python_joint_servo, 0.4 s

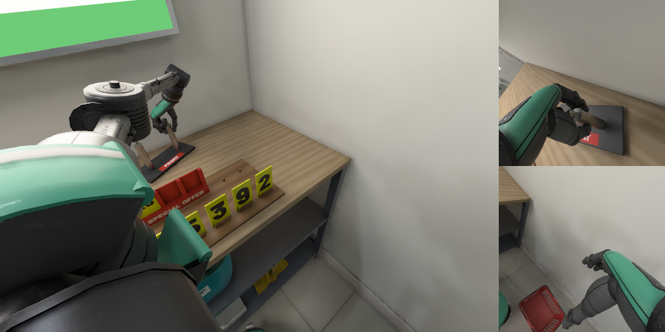R joints 87 114 -19 137 125 -91 28, 248 -291 387, 0 0 -100, 99 17 0, 96, tips 15 -12 123, 21 106 124, 4 106 125, -13 107 122, -28 104 102. L joints 106 74 -113 33 68 -90 102, 311 809 115, 1 -1 -100, 78 -63 1, 18, tips 15 -32 124, 24 -65 125, 6 -64 124, -10 -40 64, -21 -39 58. Torso joints 239. Base. Head 48 36. Camera 115 65 479, 46 60 -65, 74 -67 -10
right.servo_j([1.511, 1.984, -0.334, 2.391, 2.187, -1.584, 0.484])
right.gripper.move(0.096)
right.move_thumb(0.015, -0.012, 0.123)
right.move_index(0.021, 0.106, 0.124)
right.move_middle(0.004, 0.106, 0.125)
right.move_ring(-0.013, 0.107, 0.122)
right.move_little(-0.028, 0.104, 0.102)
left.servo_j([1.845, 1.287, -1.976, 0.581, 1.195, -1.574, 1.775])
left.gripper.move(0.018)
left.move_thumb(0.015, -0.032, 0.124)
left.move_index(0.024, -0.065, 0.125)
left.move_middle(0.006, -0.064, 0.124)
left.move_ring(-0.010, -0.040, 0.064)
left.move_little(-0.021, -0.039, 0.058)
torso.move(0.239)
base.move(0.000, 0.000, 0.000)
head.move(0.836, 0.627)

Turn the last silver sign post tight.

right.servo_j([1.513, 1.985, -0.335, 2.391, 2.188, -1.584, 0.484])
left.servo_j([1.965, 1.516, -1.946, 0.945, 1.008, -1.485, 1.604])
left.gripper.move(0.002)
left.move_thumb(0.018, -0.056, 0.114)
left.move_index(0.022, -0.051, 0.121)
left.move_middle(0.006, -0.052, 0.120)
left.move_ring(-0.010, -0.040, 0.060)
left.move_little(-0.020, -0.039, 0.054)
head.move(0.834, 0.625)
